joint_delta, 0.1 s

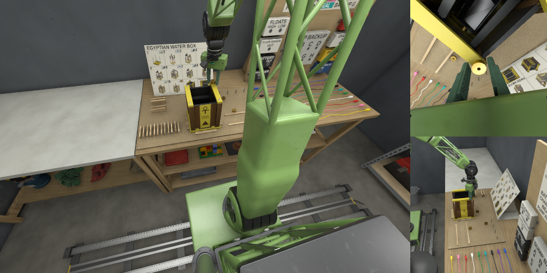R joints 2 14 122 0 45 -147, 624 -22 191, 0 0 -100, 57 82 0, 35. Torso joints 546. Camera 11 176 599, 57 -15 -81, -25 -97 0

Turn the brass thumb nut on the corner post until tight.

R500500500500500481480
